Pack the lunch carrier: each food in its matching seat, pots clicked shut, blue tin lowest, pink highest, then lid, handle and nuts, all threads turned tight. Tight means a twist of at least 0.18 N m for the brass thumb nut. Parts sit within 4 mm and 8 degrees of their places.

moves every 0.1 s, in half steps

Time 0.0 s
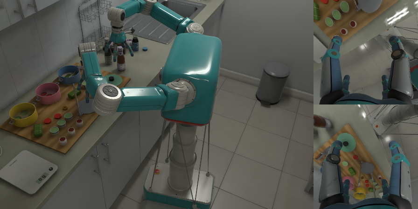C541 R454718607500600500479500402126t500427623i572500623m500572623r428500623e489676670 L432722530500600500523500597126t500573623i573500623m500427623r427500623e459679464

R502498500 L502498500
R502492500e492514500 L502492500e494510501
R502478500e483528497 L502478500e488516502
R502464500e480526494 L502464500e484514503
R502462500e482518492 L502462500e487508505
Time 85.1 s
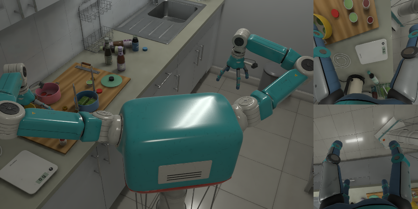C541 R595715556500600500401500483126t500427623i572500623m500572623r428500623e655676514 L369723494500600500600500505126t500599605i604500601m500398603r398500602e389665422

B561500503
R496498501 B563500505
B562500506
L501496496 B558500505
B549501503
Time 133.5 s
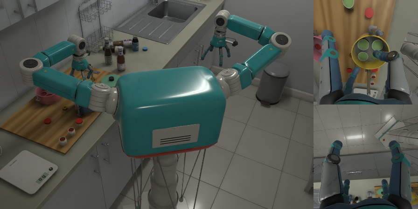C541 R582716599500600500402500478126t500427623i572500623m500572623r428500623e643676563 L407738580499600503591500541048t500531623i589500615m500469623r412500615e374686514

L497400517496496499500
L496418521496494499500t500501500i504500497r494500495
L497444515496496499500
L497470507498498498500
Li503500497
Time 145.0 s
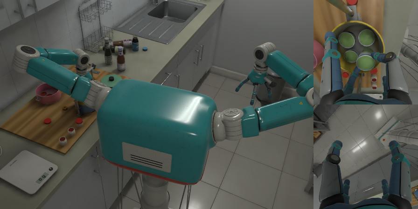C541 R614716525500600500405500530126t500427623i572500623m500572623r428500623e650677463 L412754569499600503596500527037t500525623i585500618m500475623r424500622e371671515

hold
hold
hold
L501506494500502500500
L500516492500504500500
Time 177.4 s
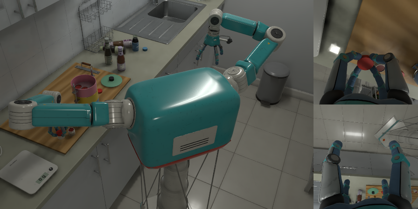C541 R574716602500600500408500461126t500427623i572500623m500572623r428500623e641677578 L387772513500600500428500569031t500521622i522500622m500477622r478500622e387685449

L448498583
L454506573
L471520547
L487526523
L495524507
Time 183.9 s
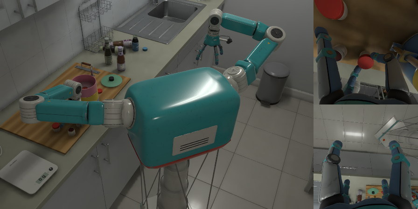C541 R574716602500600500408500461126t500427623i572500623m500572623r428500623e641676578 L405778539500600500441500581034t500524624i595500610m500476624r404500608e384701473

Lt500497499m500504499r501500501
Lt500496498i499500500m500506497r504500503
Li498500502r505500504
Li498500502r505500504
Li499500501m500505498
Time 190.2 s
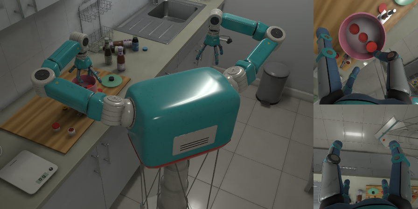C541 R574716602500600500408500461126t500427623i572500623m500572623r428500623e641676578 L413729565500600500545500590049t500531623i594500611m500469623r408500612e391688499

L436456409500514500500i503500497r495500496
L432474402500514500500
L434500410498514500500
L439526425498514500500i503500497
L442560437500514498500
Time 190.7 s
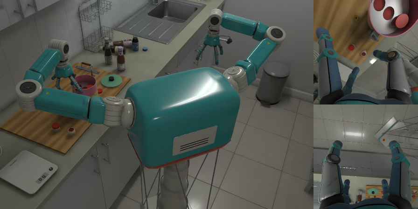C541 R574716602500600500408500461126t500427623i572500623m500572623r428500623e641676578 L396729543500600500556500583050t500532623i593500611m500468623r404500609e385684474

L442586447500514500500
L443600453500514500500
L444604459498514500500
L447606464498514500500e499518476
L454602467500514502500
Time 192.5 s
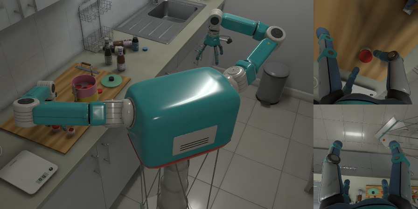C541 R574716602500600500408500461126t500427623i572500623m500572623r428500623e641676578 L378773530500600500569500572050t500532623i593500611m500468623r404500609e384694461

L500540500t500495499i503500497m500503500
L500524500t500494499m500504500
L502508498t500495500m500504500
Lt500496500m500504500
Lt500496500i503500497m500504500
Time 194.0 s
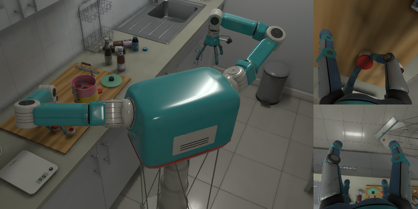C541 R574716602500600500408500461126t500427623i572500623m500572623r428500623e641676578 L378778530500600500569500572033t500522623i589500615m500475623r411500614e384697463

L500494498
L500480498i499500501
L502460502
L508434519500496500500
L515412540502492500500i502500499m500506498
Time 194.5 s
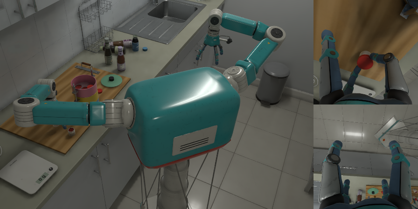C541 R574716602500600500408500461126t500427623i572500623m500572623r428500623e641676578 L378770531500600500568500573033t500522623i588500615m500475623r413500616e384694462

L522400557500488500500
L527396568500486500500
L528396574500486500500
L528398576500486500500e507478570
L531402579500484500500e511480581
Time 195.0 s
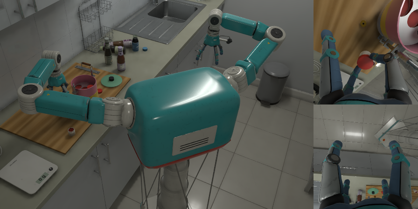C541 R574716602500600500408500461126t500427623i572500623m500572623r428500623e641676578 L385741551500600500558500582033t500522623i589500615m500475623r413500616e385690476

L536410582500482500500e517484588
L545430587500482500500e524488593
L550452592500482500500
L553476589500484500500
L547496576500486500500
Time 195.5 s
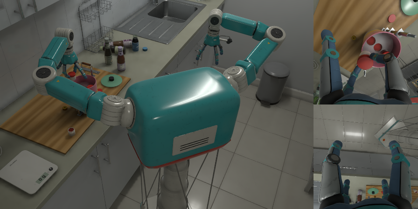C541 R574716602500600500408500461126t500427623i572500623m500572623r428500623e641676578 L398728575501600500544500590033t500522623i589500615m500475623r413500616e392687501

L530526547502490502500
L514550519502494502500
L505556503
L502546500
L500526498
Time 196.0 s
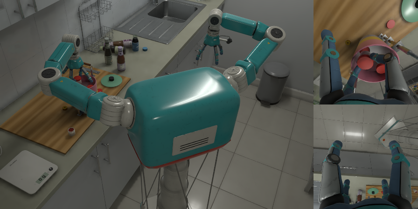C541 R574716602500600500408500461126t500427623i572500623m500572623r428500623e641676578 L401740579500600500541500591033t500522623i589500615m500475623r413500616e394693507

hold
hold
hold
hold
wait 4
L500512502500504500500
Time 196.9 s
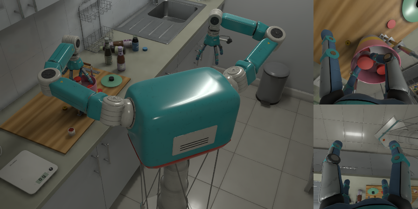C541 R574716602500600500408500461126t500427623i572500623m500572623r428500623e641676578 L401740579500600501541499591033t500522623i589500615m500475623r413500616e394693507

L499524504498506500500
L498530502
L500524500500502500500
L500514498
hold
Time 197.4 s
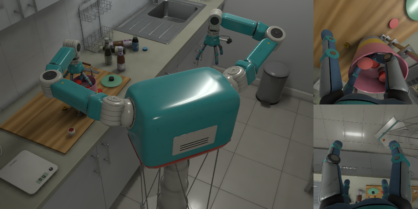C541 R574716602500600500408500461126t500427623i572500623m500572623r428500623e641676578 L401747580500600500544500590033t500522623i589500615m500475623r413500616e395696508

hold
hold
hold
L502498498t500499500i501500499m500503499
L502500498t500499500i501500500m500500501
Lt500501500m500498500
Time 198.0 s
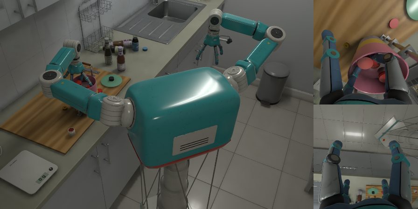C541 R574716602500600500408500461126t500427623i572500623m500572623r428500623e641676578 L401747580500600500544500590034t500523623i588500615m500475623r413500616e395696508

Lt500503500m500497500
Lm500497499
Lt500502500i499500501
Li498500502m500497500
L500494498i499500501m500496500
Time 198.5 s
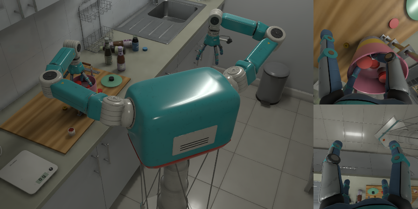C541 R574716602500600500408500461126t500427623i572500623m500572623r428500623e641676578 L401748580500600500544500590039t500526623i589500615m500473623r413500616e395696508

L500474498i501500500
L501450496m500496501
L507430484
L517420466t500502499i504500497m500501500r495500497
L528416437t500502500m500502500r493500495
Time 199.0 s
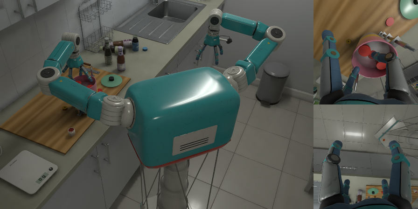C541 R574716602500600500408500461126t500427623i572500623m500572623r428500623e641676578 L402734577500600500544500590043t500526623i588500615m500470623r412500615e393690505

L537420413500500498500r493500495
L541436393i504500497r496500496
L541452385i504500497m500501500r497500497
L539462383
L538466390i503500497
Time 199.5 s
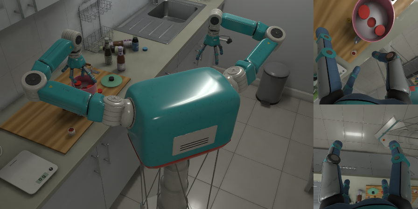C541 R574716602500600500408500461126t500427623i572500623m500572623r428500623e641676578 L412719550500600500544500590043t500528623i594500611m500472623r405500609e387682483

L532474411r499500499
L522482440
L510490471
L504496491
hold
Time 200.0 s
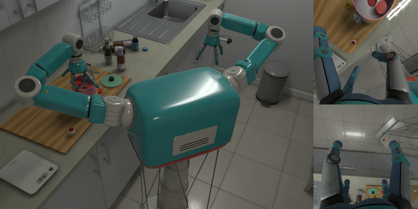C541 R574716602500600500408500461126t500427623i572500623m500572623r428500623e641676578 L417715536500600500544500590042t500528623i596500609m500472623r404500608e386678472

hold
B500500501
B502500507
B506500519
L498498498 B511501534
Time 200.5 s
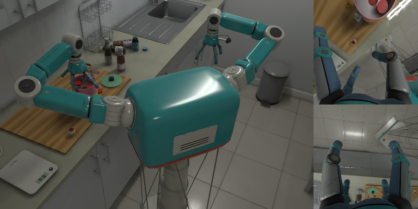C541 R573716603500600500408500460126t500427623i572500623m500572623r428500623e639676581 L416715535500600500543500590042t500528623i596500609m500472623r404500608e386678470

R498498500 B515501547
R494498501 B518502556
B520504564
B523505568
L500498498 B525507564
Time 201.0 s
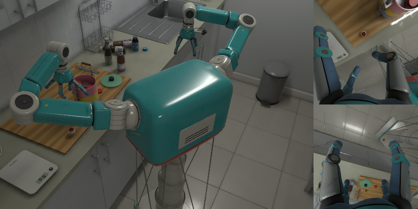C541 R539715620500600500421500438126t500427623i572500623m500572623r428500623e609676615 L404715515500600500519500598042t500528623i596500609m500472623r404500608e391678446

B524509557
B523510554
B522512548
B519514540
B515516531
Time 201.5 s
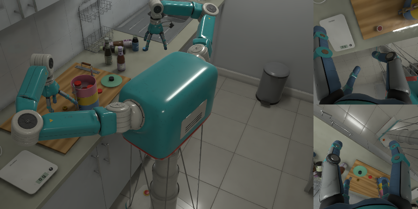C541 R498716630500600500440500420126t500427623i572500623m500572623r428500623e568676643 L395715494500600500493500600042t500528623i596500609m500472623r404500608e401678424

B510517519
B505519505
R506496499 L504496499 B501520495
L504496499 B497520497
B494520506
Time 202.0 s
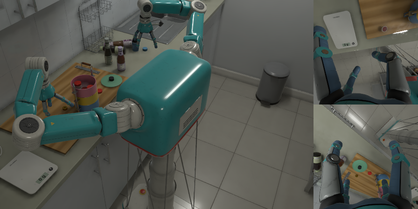C541 R488716632500600500444500417126t500427623i572500623m500572623r428500623e558676649 L392715491500600500488500599042t500528623i596500609m500472623r404500608e402678421

B493520525
R502498498 L503496495 B492519544
B490520555
B488521566
R500498500 L502498500 B487521578
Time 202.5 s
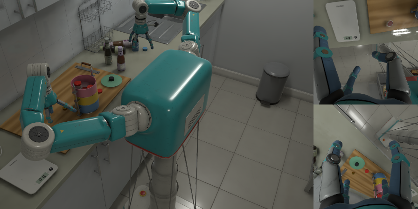C541 R480716628500600500453500412126t500427623i572500623m500572623r428500623e547676651 L398715478500600500478500598042t500528623i596500609m500472623r404500608e415678409

R500498498 L504498497 B487523590
L499498496 B486524597
R498498498 B486525604
B486527608
L502498500 B488529607
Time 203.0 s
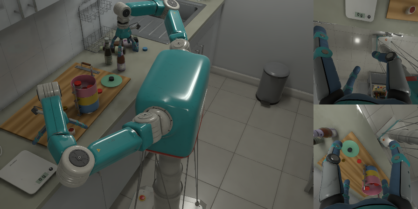C541 R457716614500600500476500403126t500427623i572500623m500572623r428500623e516677654 L417715448500600500454500589042t500528623i596500609m500472623r404500608e450678386

R500498500500498500500 L500500498500498500500 B489531607
L500498500 B490532605
R500498500 B492534600
B494536593
B496537585
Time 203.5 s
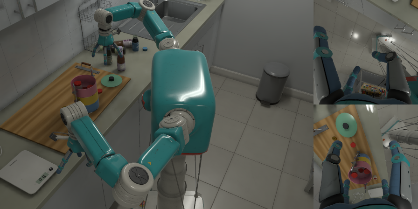C541 R437716594500600500504500400126t500427623i572500623m500572623r428500623e483677648 L443715423500600500431500572042t500528623i596500609m500472623r404500608e492678372

R500498500 B497539572
R502498502 B499540553
R503498504500502500500 L498498502500502500500 B500542534
R500498502 L498498500 B501543519
R500498502 L496498501
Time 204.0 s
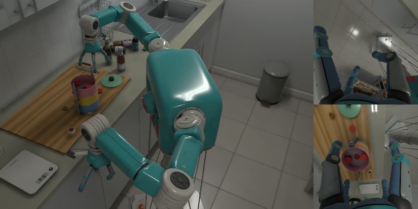C541 R425716578500600500520500402126t500427623i572500623m500572623r428500623e461677640 L459716411500600500420500560042t500528623i596500609m500472623r404500608e516678369

hold
L505496503
hold
R500498500
hold
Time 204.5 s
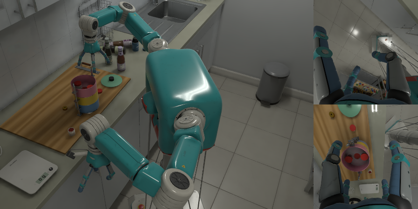C541 R424716579500600500520500402126t500427623i572500623m500572623r428500623e461676640 L458716411500600500420500560042t500528623i596500609m500472623r404500608e515678369

hold
hold
hold
hold
R503504522500492500500t500507500i494500500m500494500r506500500 B500500500
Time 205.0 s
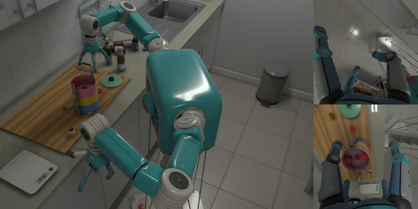C541 R425716579500600500520500402126t500427623i572500623m500572623r428500623e462676640 L459715412500600500420500561042t500528623i596500609m500472623r404500608e515678369

R506510546500484500500t500512500i488500500m500488500r512500500
R507516574500474500500t500511500i489500500m500489500r511500500
R501522594500468500500t500509499i490500499m500490499r510500499
R489524592500468500500t500506500i490500500m500490500r510500500
R482528579500474500500t500505500i489500500m500489500r511500500
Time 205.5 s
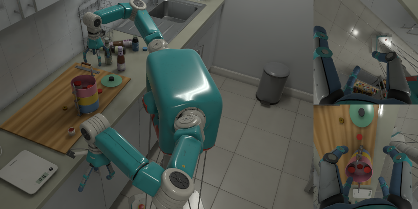C541 R425721598500600500542500409101t500443623i557500623m500557623r443500623e476675649 L459715412500600500420500560042t500528623i596500609m500472623r404500608e515678369

R483550557502482500500t500505500i488500500m500488500r512500500 L500498500
R489574537502490500500t500506500i489500500m500489500r511500500
R493596524500494500500t500507500i489500500m500489500r511500500
R495608515500494500500t500508500i488500500m500488500r512500500
R498612509t500509500i488500500m500488500r512500500
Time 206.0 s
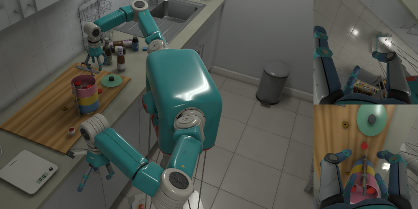C541 R421740608500600500551500414078t500451623i542500623m500542623r458500623e479679651 L459715412500600500420500560042t500528623i596500609m500472623r404500608e515678369

R499612506t500509500i495500500m500495500r505500500
R501608504t500512500i495500500m500495500r505500500
R500600502500498502500t500506500e479534498
R500576500t500509498i482500495m500482495r518500495
R500550500t500503500i499500500m500499500r501500500
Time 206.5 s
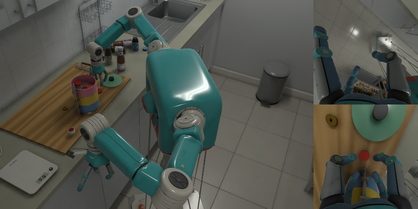C541 R421769609500600500553500415054t500464623i532500623m500532623r468500623e474688650 L458715412500600500420500561042t500528623i596500609m500472623r404500608e515678369

R502524500t500509498i490500497m500490497r510500497
Rt500501501i507500502m500507502r493500502
hold
hold
hold
